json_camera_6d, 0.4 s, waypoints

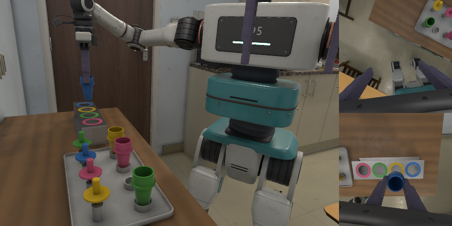R -308 -127 897, -4 95 30, -27 -30 91, 43. L 209 -94 440, -5 95 32, -85 -20 48, 128. Base. Camera 367, 5 -95 -32
{"right": {"position": [-0.308, -0.127, 0.897], "rotation": [-0.961, 0.043, -0.273, -0.273, -0.303, 0.913], "gripper": 0.043}, "left": {"position": [0.209, -0.094, 0.440], "rotation": [-0.517, 0.248, -0.819, -0.855, -0.203, 0.478], "gripper": 0.128}, "base": [0.000, 0.000, 0.000]}

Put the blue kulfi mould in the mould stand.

{"right": {"position": [-0.346, -0.149, 0.956], "rotation": [-0.961, 0.037, -0.274, -0.272, -0.313, 0.910], "gripper": 0.040}, "left": {"position": [0.209, -0.094, 0.440], "rotation": [-0.517, 0.247, -0.819, -0.855, -0.203, 0.478], "gripper": 0.128}, "base": [0.000, 0.000, 0.000]}
